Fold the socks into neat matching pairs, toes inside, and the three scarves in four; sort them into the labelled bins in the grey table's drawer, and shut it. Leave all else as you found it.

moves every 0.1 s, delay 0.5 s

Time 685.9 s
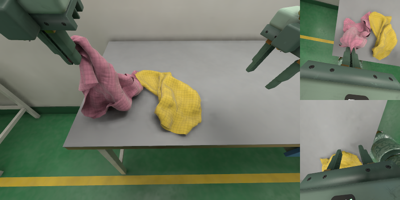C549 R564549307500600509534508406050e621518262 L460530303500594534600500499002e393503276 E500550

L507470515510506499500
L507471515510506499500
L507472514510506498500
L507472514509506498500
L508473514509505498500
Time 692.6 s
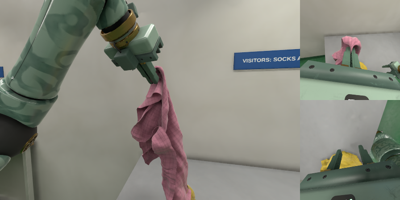C500 R581570285502600509510508401050e625539227 L501496332545558568583500445002e432521301 E514502

hold
B500499500
B501494500
B501485501
B502475501
B503465501
B504457501
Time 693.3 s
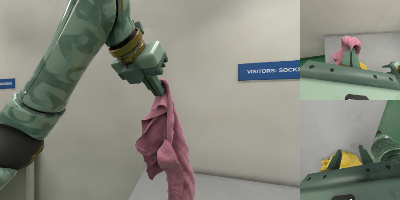C499 R582571284502600509509508401050e625540226 L502497332546558567583500444002e433522302 E515500

B505450502
B505445502
B506440502
B506436502
B506434503
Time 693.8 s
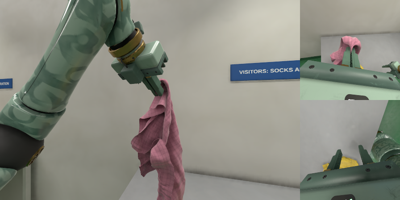C499 R582571284503600509509508401050e625540226 L502497332546558567583500444002e433522302 E515500

B506434503
B506435502
B506437502
B506441502
B505446502
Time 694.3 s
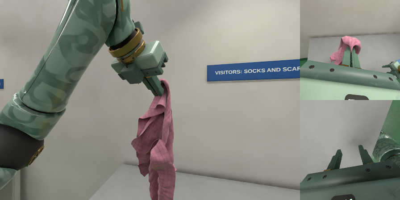C499 R582571284502600509509508401050e625540226 L502497332546558567583500444002e433522302 E515500

B504452502
B504460501
B503468501
B502477501
B501486500
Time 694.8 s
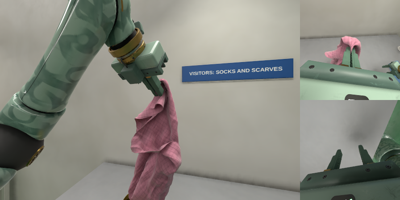C499 R582571284502600509509508401050e625540226 L502497332546558567583500444002e433522302 E515500

hold
hold
hold
hold
hold
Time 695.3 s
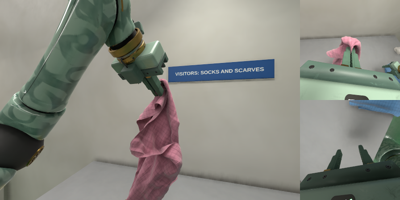C499 R582571284502600509509508401050e625540226 L502497332546558567583500444002e433522302 E515500

hold
hold
E499502
E496519
E490547
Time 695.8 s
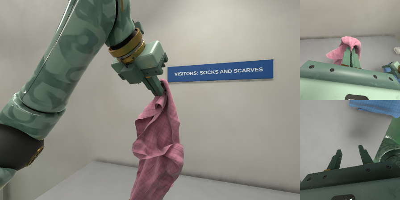C499 R582571284502600509509508401050e625540226 L502497332546558567583500444002e433522302 E515500

E485575
E483588
E485577
E490549
hold
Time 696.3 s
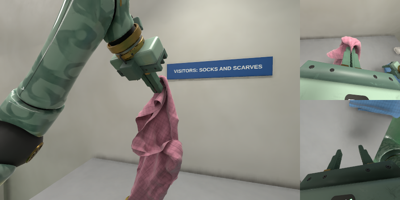C503 R581569285502600509510508401050e625538228 L500495331545558568584500445002e432520301 E514504

hold
hold
hold
hold
hold
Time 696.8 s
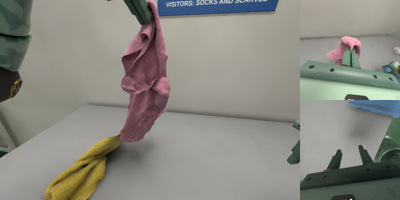C523 R577560290502600509517508402050e625529236 L493486331540558571587500451002e427511296 E510524

hold
hold
hold
hold
hold
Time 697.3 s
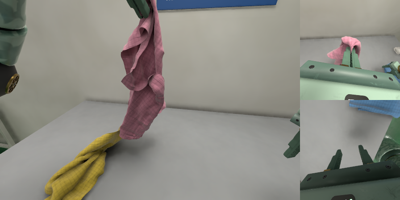C524 R577560290502600509517508402050e625528236 L493486331540558571587500451002e427511296 E510525

hold
hold
hold
hold
R505498496500498500500 L504504499
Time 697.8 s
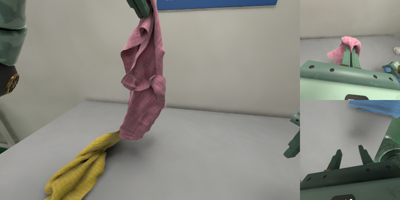C524 R577560290502600509517508402050e625528236 L493486331540558571587500451002e427511296 E510525

R510497493500496500500 L508509500499501500500
R512497491500496499500 L511511500499502501500
R513496491500495499500 L511512499499502501500
R514496491500494500500 L512513499499502500500
R515496490500494500500 L513514499499502500500
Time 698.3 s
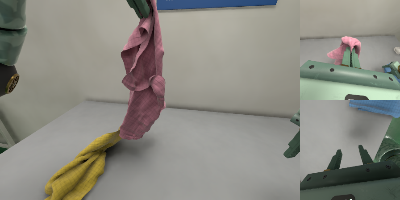C524 R577560290502600509518508402050e625528235 L494487331540558571587500451002e427511296 E510525

R515496489500494499500 L514515500499502501500
R515495489500494499500 L514517500499502501500
R516496489500494499500 L515518500499502501500
R516496490500493499500 L515518500499503501500
R515496490500492499500 L516519500498503501500
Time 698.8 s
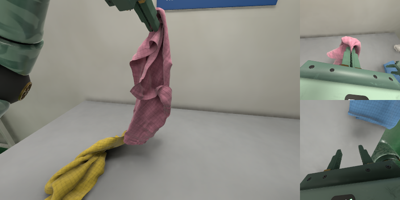C524 R585558285501600509528508404050e628529227 L500494331542560568585500448002e430516298 E510525

R514496490500492499500 L517520500498502501500
R514496491500492499500 L517520500499502500500
R513497492500493499500 L517520500499503500500e513518505
R512497492500493499500 L517522500498503501500
R512497492500493499500 L518523500498502502500
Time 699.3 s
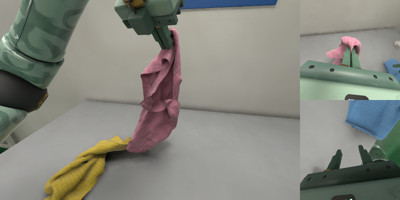C524 R594556279501600509541508409050e630531219 L509504332543563565583500444002e434522301 E510525

R511497493500494499500 L519523499498501502500
R510497493500494499500 L518522500498501501500
R510497494500494499500 L518524500498502501500
R510498494500494499500 L518524500498502501500
R510498494500493499500 L518524500498502502500
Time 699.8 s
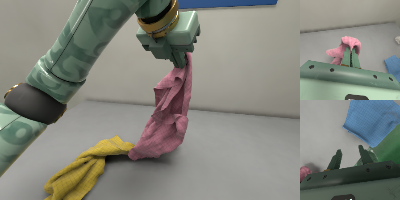C524 R601554275501600509553507416050e631532212 L519517332545566561580500441002e441530303 E510525

R509498494500493499500 L519524500
R508497495500494499500 L519524500499502501500
R508498495500494499500 L518525499498502501500
R507498495500493499500 L517525500498502502500e515516497
R507498496500493499500 L518524500498502502500e516516496
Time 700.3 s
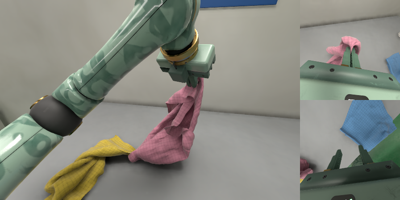C524 R607553272501600509563506423050e632534209 L529530333544570556579500438002e448537303 E510525

R506499496500494500500 L517524500498502501500
R505500496500494500500 L516524501498501501500
R504499496500495499500 L516524501498501502500
R504499496500496499500 L516524500498502502500
R504499496500497499500 L516523500498502502500
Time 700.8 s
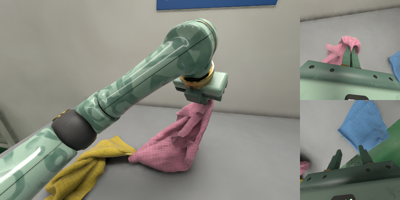C524 R611552270502600509573505432050e632535206 L539545333544573552577500436002e456546302 E510525

R504500496500497500500 L515523500498502502500
R504500497500497500500 L514522501498502502500
R503499497500497499500 L514522500497502502500
R503499497500497499500 L513521500498502502500
R502499497500497500500 L512519500498501502500
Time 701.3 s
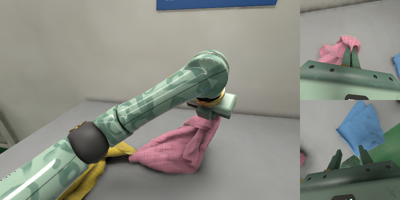C524 R614552268502600509579504439050e632536204 L549559334542577548575500433002e463552300 E510525

R502499498500497500500 L512519501498501501500
R502500498500497500500 L512519501498502501500
R501500498500498500500 L511518501499502502500
R501499498500498499500 L509516500499501502500
R501499498500498499500 L509515500499501501500
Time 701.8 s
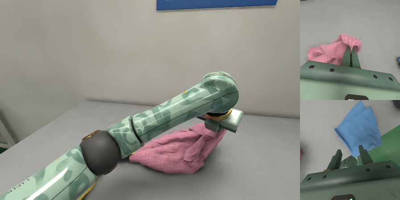C524 R616552266501600509582504443050e632537203 L556571335540581543573500431002e470556296 E510525

R500499498500498500500 L508514501498501501500
R500499498500498500500 L508513500
R500499499500498500500 L506511500499501501500
R500500499 L503506500
L501501500
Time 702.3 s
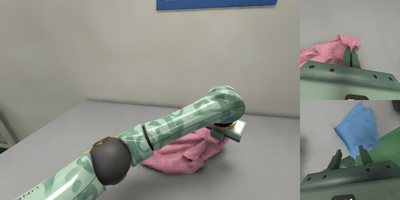C524 R617552266502600509585503447050e632538202 L562581336539584539571500429002e476558293 E510525

hold
hold
E499503
E492519
E480546
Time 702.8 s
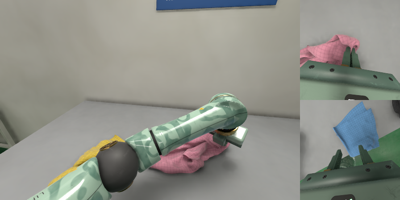C524 R617552265501600508586503449050e632538202 L565586336538585537570500429002e479558291 E510525

E469572
E464582
E470570
hold
hold
hold
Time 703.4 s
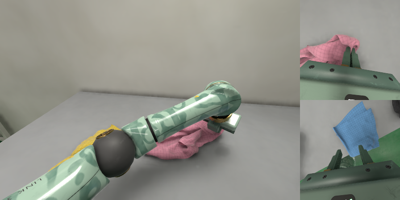C533 R614548274501600508589503455050e633534212 L557582341535585539575500433002e474554290 E506534

hold
hold
hold
hold
L500499499500500500511
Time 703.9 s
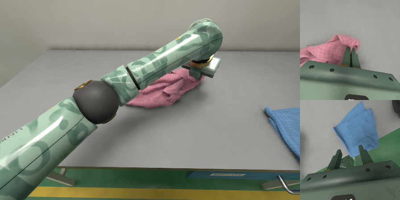C547 R608543288500600509593503465050e634528228 L545576350531585543581500441002e468548290 E500548

hold
hold
hold
hold
hold
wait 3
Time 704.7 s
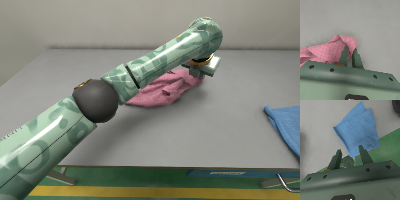C547 R608543288500600509593503465050e634528229 L545576349531585543581500441013e468548290 E500548

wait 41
L499498499500500500516
hold
L499496498500500500515
L498492496
L495487494
L493479490
L491474486500499500504
L488474486499498500500
L484477488497496501500
L481480489496493501500
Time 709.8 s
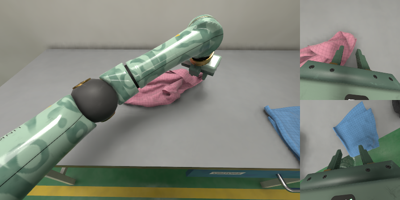C547 R608543288500600509593503465050e634528229 L544574348531585543581500441036e466548291 E500548

L477482490495491501503
L472483490494490502500
L468484491493490502500
L464485491493489502500
L461486491493489502503
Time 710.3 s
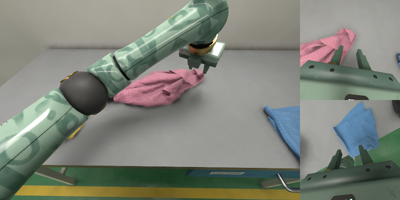C547 R608543288500600509593503465050e634528229 L538561342529586542584499445040e460544294 E500548

L460486492493489502500
L460486492493489502500
L459487491492489502500
L460488492492489502503
L463489492493488501500
